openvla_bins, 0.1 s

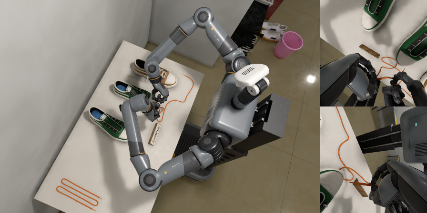R -17 -26 1383, -37 75 55, 91 41 6, 0, tips 18 38 108, 24 52 109, 6 44 66, -13 40 59. L -10 10 1329, 62 -26 74, 26 -82 -50, 0, tips 18 -39 108, 24 -50 110, 6 -45 63, -14 -43 56. Base. Camera 1452, 11 -34 -93

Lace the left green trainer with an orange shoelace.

128 129 134 150 122 126 0 128 128 128 128 128 128 128 128 128 128 128 128 126 131 135 126 132 129 0 128 128 128 128 128 128 128 128 128 128 128 128 128 128 128
